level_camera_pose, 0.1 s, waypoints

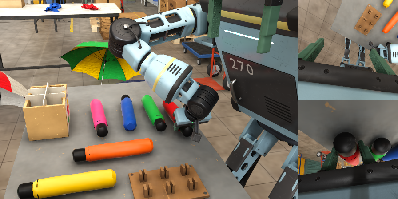R 126 523 904, -16 77 62, -97 1 -25, 48. L 154 119 516, 0 100 0, -49 0 87, 110. Base. Camera 548, 0 42 91, 100 -1 0
R531631476484577562403501475048 L538530379500600500451500587110 B500500500

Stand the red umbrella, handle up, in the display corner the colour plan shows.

R529621476484577562403500476038 L531537381501600500463500593070
